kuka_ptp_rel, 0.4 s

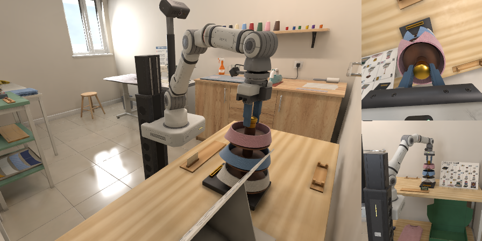R joints 29 34 65 0 82 168, 605 -302 267, -1 0 -100, 29 96 0, 35. Torso joints 404. Base. Camera 774 -897 500, -56 74 -36, 80 59 -3

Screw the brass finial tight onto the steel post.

PTP_REL {A1 0.06, A2 -0.03, A3 0.06, A4 0.02, A5 -0.07, A6 0.26}
GRIP(49.9)
